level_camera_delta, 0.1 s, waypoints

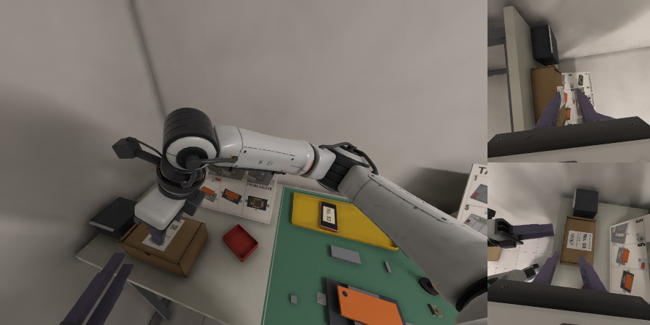R -171 328 217, -40 91 13, 31 0 95, 50. L -285 413 174, 4 5 100, 0 -100 5, 40. Base. Head -18 35. Camera 1382, 0 57 82, 100 0 0

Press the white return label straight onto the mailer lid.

done
